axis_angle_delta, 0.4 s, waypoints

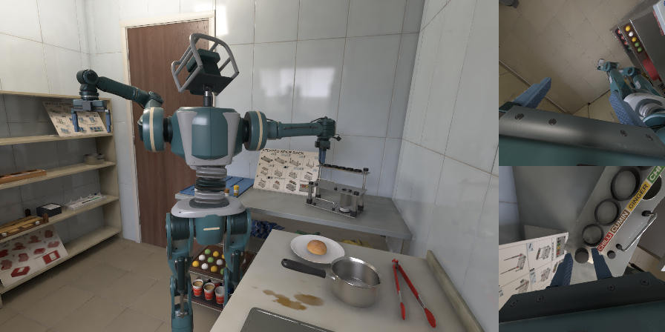R 243 -685 251, -1 0 -100, -98 21 1, 36. L 154 472 425, 0 0 -100, 0 -100 0, 110. Base. Camera -1030 92 519, 94 -25 -22, -25 -97 3

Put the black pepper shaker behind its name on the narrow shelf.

right position: 1.2 3.6 1.1; rotation: 0.05 -0.02 1.00 5.0; gripper: 4.1
left position: 0.0 0.0 0.0
base: 0.0 0.0 0.0
